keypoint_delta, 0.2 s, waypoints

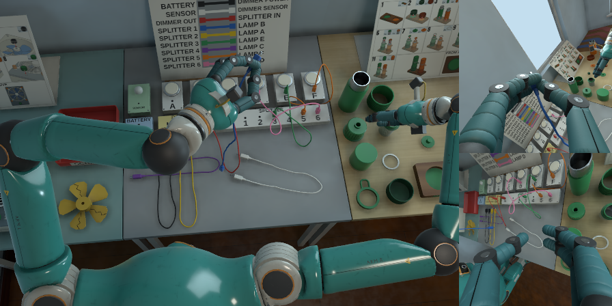R 372 988 489, -50 81 30, 86 45 23, 21, tips 0 -19 146, 12 18 147, -12 19 147. L 40 674 435, 58 22 78, 60 53 -60, 0, tips 0 10 145, 12 1 143, -12 -11 147. Base. Camera 1270, 0 93 37, 100 0 0

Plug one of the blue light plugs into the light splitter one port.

R500500500500500500500500501t500500500i500500500m500501500 L463554476508500493509500494t500485493i500506497m500519491 B500499500
